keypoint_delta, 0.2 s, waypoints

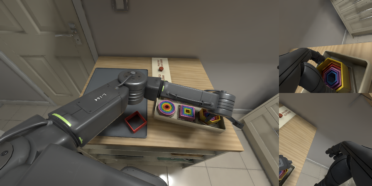R 408 208 223, 0 100 0, 32 0 95, 81, tips 13 -10 103, 18 89 104, 3 90 105, -11 90 102, -24 88 86. L 338 478 261, 1 100 0, -69 1 -72, 71, tips 12 3 105, 20 -80 106, 5 -80 105, -8 -34 48, -18 -35 43. Base. Head 18 51. Camera 528, 0 77 63, 100 0 0

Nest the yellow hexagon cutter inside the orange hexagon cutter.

R500500500500500500500500500 L499500498511500510490500489t500486502i499508501m500506500r500500500l500500500 B500500500
